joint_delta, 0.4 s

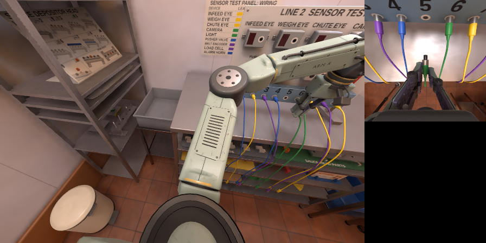R joints 4 112 81 72 -99 -102 -77, 692 -390 995, 17 0 -99, -1 -100 0, 13. Torso joints 582. Base. Head 10 45. Camera 236 14 1314, 70 12 -71, 17 -99 0

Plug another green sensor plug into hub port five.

R520500524429511510557487 B500500500 E500500
